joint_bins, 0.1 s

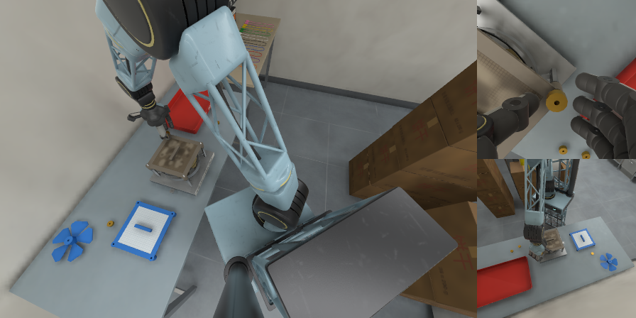R joints -35 25 -9 109 3 43 30, 617 280 178, 5 0 -100, 99 -9 5, 40, tips 0 -33 176, 30 30 178, 0 30 178, -30 30 178. Torso joints 490. Camera -1 175 804, 44 -21 -87, -43 -90 0

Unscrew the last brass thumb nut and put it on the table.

128 128 128 129 128 127 128 58 128 130 128 128 126 128 128 126 128 128 126 128 128
